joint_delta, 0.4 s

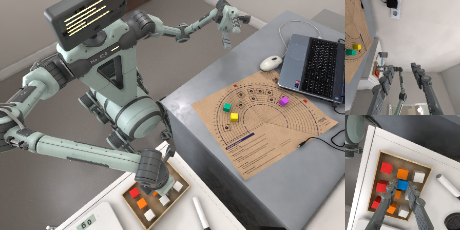R joints 120 23 -124 74 -57 80 -59, 638 -133 34, 0 0 -100, 99 15 0, 26. L joints -16 48 56 122 -53 57 -113, 447 362 220, 72 -68 13, 12 30 95, 50. Torso joints 175. Camera 768 -135 663, -43 27 -86, 64 76 -8

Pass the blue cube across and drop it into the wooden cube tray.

R502500501500501502500509
